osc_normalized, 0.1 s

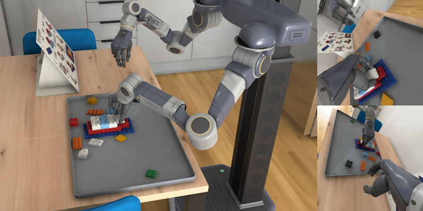R 420 -289 142, 0 0 -100, 57 82 0, 36, tips 15 21 124, 23 73 126, 6 72 126, -10 40 66, -21 39 60. L 492 4 50, 21 -1 -98, 2 100 -1, 26, tips 15 -26 124, 24 -66 125, 7 -66 125, -10 -43 56, -22 -42 51. Base. Camera 663 1242 907, -21 -81 -54, -97 24 2

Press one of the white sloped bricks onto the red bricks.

[0.000, 0.000, 0.000, 0.000, 0.000, 0.000, 0.24, 0.000, 0.000, 0.000, 0.000, 0.000, 0.000, 0.000, 0.000, 0.000, 0.000, 0.000, 0.000, 0.000, 0.000, 0.000, 0.000, 0.000, 0.000, 0.000, 0.000, 0.000, 0.78, 0.000, 0.000, 0.000, 0.000, 0.000, 0.000, 0.000, 0.000, 0.000, 0.000, 0.000, 0.000, 0.000, 0.000, 0.000, 0.000, 0.000, 0.000]
